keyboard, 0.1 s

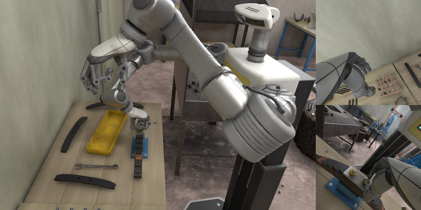R -53 790 1059, 0 100 1, 99 0 13, 11, tips 16 31 122, 18 71 124, 7 47 80, -11 44 72. L -117 315 604, 0 100 0, 98 0 19, 49, tips 13 -18 134, 25 -83 135, 6 -83 135, -11 -44 71. Base. Camera 939, 3 52 86, 100 -5 0

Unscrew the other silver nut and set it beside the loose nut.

R> w1 e13
